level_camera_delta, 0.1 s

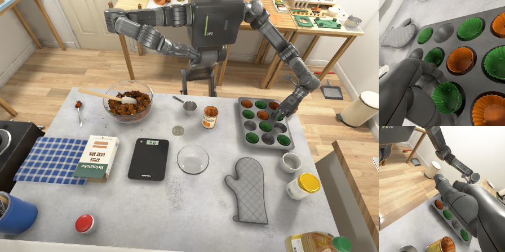R 1 562 754, 24 97 9, 90 -26 34, 0, tips 64 96 80, 23 81 105, 5 84 111, -13 78 106, -32 68 91. L 540 816 667, 0 100 1, 76 0 65, 53, tips 15 -11 125, 24 -79 125, 6 -79 125, -10 -42 59, -22 -41 54. Base. Camera 865, 3 82 57, 100 -4 0

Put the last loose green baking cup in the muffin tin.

R500500499t500500500i500500500m500500500r500500500l500500500 L500500500500500500485t500495500i500503500m500502499r500500500l500500500 B500500500
